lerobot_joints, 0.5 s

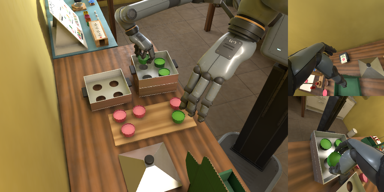R joints -25 75 20 88 107 -100 -117, 293 -586 131, 2 -8 -100, -24 97 -8, 49, tips 17 14 123, 27 79 125, 6 79 125, -13 42 57. L joints 107 34 -68 69 -105 87 -122, 601 -78 471, 0 0 -100, -100 0 0, 96, tips 17 13 122, 29 -106 123, 6 -107 125, -18 -107 121. Torso joints 716. Base. Camera 948 88 840, -48 -49 -72, -72 70 0
{"right_j1.pos": -25.1, "right_j2.pos": 75.4, "right_j3.pos": 19.5, "right_j4.pos": 87.7, "right_j5.pos": 107.1, "right_j6.pos": -100.2, "right_j7.pos": -117.3, "right_grip.pos": 51, "right_thumb_x.pos": 16.7, "right_thumb_y.pos": 13.7, "right_thumb_z.pos": 123.3, "right_index_x.pos": 26.5, "right_index_y.pos": 79.3, "right_index_z.pos": 124.6, "right_middle_x.pos": 5.6, "right_middle_y.pos": 79.3, "right_middle_z.pos": 124.6, "right_ring_x.pos": -13.5, "right_ring_y.pos": 42.3, "right_ring_z.pos": 56.8, "left_j1.pos": 107.3, "left_j2.pos": 34.2, "left_j3.pos": -67.6, "left_j4.pos": 69.2, "left_j5.pos": -105.2, "left_j6.pos": 87.0, "left_j7.pos": -122.4, "left_grip.pos": 100, "left_thumb_x.pos": 16.8, "left_thumb_y.pos": 12.7, "left_thumb_z.pos": 122.0, "left_index_x.pos": 29.1, "left_index_y.pos": -106.0, "left_index_z.pos": 123.5, "left_middle_x.pos": 5.6, "left_middle_y.pos": -106.9, "left_middle_z.pos": 124.6, "left_ring_x.pos": -18.0, "left_ring_y.pos": -107.0, "left_ring_z.pos": 121.0, "t1.pos": 716.0, "forward.pos": 0.0, "left.pos": 0.0, "turn_left.pos": 0.0}

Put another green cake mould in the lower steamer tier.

{"right_j1.pos": -20.4, "right_j2.pos": 72.5, "right_j3.pos": 12.9, "right_j4.pos": 84.1, "right_j5.pos": 103.6, "right_j6.pos": -97.8, "right_j7.pos": -120.0, "right_grip.pos": 36, "right_thumb_x.pos": 17.7, "right_thumb_y.pos": 26.0, "right_thumb_z.pos": 122.4, "right_index_x.pos": 25.6, "right_index_y.pos": 71.7, "right_index_z.pos": 123.8, "right_middle_x.pos": 5.6, "right_middle_y.pos": 72.8, "right_middle_z.pos": 123.5, "right_ring_x.pos": -13.3, "right_ring_y.pos": 41.5, "right_ring_z.pos": 57.3, "left_j1.pos": 107.3, "left_j2.pos": 34.2, "left_j3.pos": -67.6, "left_j4.pos": 69.1, "left_j5.pos": -105.2, "left_j6.pos": 86.9, "left_j7.pos": -122.5, "left_grip.pos": 100, "left_thumb_x.pos": 16.8, "left_thumb_y.pos": 12.6, "left_thumb_z.pos": 122.0, "left_index_x.pos": 29.1, "left_index_y.pos": -106.0, "left_index_z.pos": 123.5, "left_middle_x.pos": 5.6, "left_middle_y.pos": -106.9, "left_middle_z.pos": 124.6, "left_ring_x.pos": -18.0, "left_ring_y.pos": -107.0, "left_ring_z.pos": 121.0, "t1.pos": 716.0, "forward.pos": -0.1, "left.pos": 0.0, "turn_left.pos": 0.0}
